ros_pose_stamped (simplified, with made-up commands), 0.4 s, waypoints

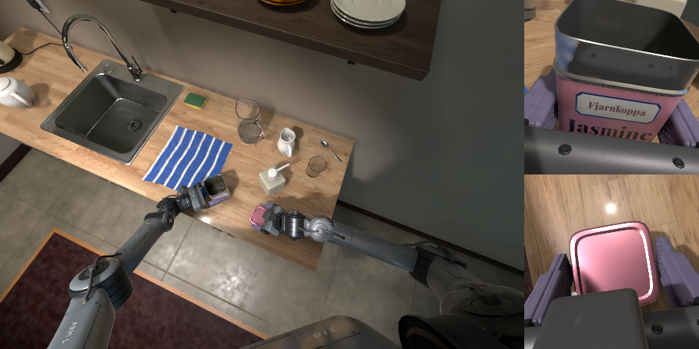R 352 -50 46, 41 44 -80, 73 -69 0, 83. L 508 85 52, 17 -97 -17, -99 -17 0, 79. Base. Camera 214 -15 881, 35 -10 -93, -28 -96 0
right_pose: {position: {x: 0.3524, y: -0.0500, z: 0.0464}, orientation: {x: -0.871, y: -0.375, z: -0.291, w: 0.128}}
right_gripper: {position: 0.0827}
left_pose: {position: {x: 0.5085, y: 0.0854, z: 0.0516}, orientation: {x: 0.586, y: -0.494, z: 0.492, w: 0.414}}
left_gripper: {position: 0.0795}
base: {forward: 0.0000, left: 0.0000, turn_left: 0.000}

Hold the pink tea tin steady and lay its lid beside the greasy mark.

right_pose: {position: {x: 0.3504, y: -0.0509, z: 0.0191}, orientation: {x: -0.861, y: -0.395, z: -0.291, w: 0.136}}
right_gripper: {position: 0.0680}
left_pose: {position: {x: 0.5087, y: 0.0854, z: 0.0518}, orientation: {x: 0.586, y: -0.494, z: 0.491, w: 0.414}}
left_gripper: {position: 0.0650}
